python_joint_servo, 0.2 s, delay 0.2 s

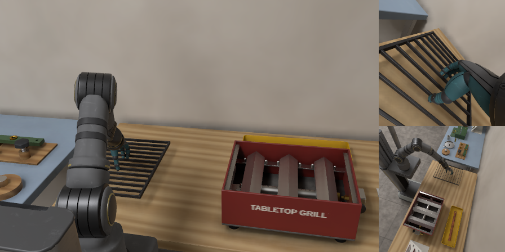R joints -10 43 12 97 -78 18 88, 569 160 873, 0 0 -100, 100 0 0, 53, tips 12 7 105, 19 72 105, 4 72 105. Torso joints 584. Base. Camera -502 -368 1621, 85 22 -47, 23 -97 -4
arm.servo_j([-0.176, 0.748, 0.214, 1.697, -1.364, 0.322, 1.537])
arm.gripper.move(0.053)
arm.move_thumb(0.012, 0.007, 0.105)
arm.move_index(0.019, 0.072, 0.105)
arm.move_middle(0.004, 0.072, 0.105)
torso.move(0.584)
base.move(0.000, 0.000, 0.000)

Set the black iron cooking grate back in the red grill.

arm.servo_j([-0.157, 0.721, 0.238, 1.708, -1.328, 0.336, 1.493])
arm.gripper.move(0.038)
arm.move_thumb(0.014, 0.047, 0.093)
arm.move_index(0.018, 0.050, 0.102)
arm.move_middle(0.004, 0.052, 0.100)
